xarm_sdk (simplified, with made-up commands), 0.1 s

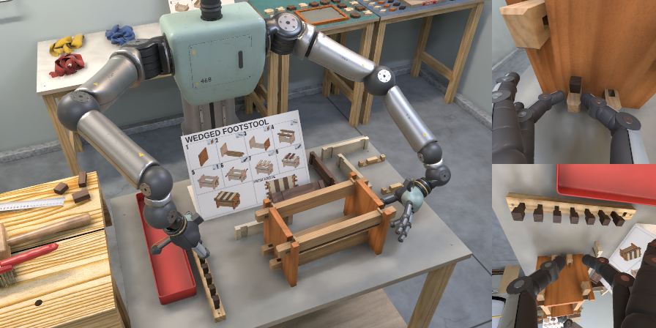R 575 -210 1035, -19 38 -90, -97 -23 10, 22, tips 0 -21 145, 23 99 132, 0 19 146, -23 103 129. L 579 376 921, 17 -91 -38, -98 -15 -8, 20, tips 0 18 143, 23 -79 145, 0 -20 146, -23 -80 145. Base. Camera 1364 -324 1995, -72 23 -65, 33 94 -3
right.set_servo_cartesian([574.9, -209.6, 1035.2, 173.4, 24.4, -79.5])
right.set_gripper_position(146)
right.move_thumb(0.0, -20.6, 144.7)
right.move_index(23.0, 98.9, 132.5)
right.move_middle(0.0, 18.8, 146.5)
right.move_ring(-23.0, 102.7, 128.9)
left.set_servo_cartesian([579.1, 375.6, 920.8, -168.4, -67.4, -91.9])
left.set_gripper_position(135)
left.move_thumb(0.0, 17.9, 143.5)
left.move_index(23.0, -79.2, 144.9)
left.move_middle(0.0, -19.8, 146.3)
left.move_ring(-23.0, -80.1, 144.5)
base.move(0.0, 0.0, 0.0)

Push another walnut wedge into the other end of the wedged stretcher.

right.set_servo_cartesian([574.9, -209.6, 1035.1, 173.4, 24.5, -79.5])
right.set_gripper_position(150)
right.move_thumb(0.0, -20.2, 144.3)
right.move_index(23.0, 103.6, 127.9)
right.move_middle(0.0, 18.6, 146.4)
right.move_ring(-23.0, 103.2, 129.3)
left.set_servo_cartesian([578.6, 379.7, 921.7, -168.3, -67.5, -91.9])
left.set_gripper_position(147)
left.move_thumb(0.0, 20.3, 144.2)
left.move_index(23.0, -96.2, 133.9)
left.move_middle(0.0, -20.4, 146.2)
left.move_ring(-23.0, -94.0, 136.5)
base.move(0.0, 0.2, 0.0)
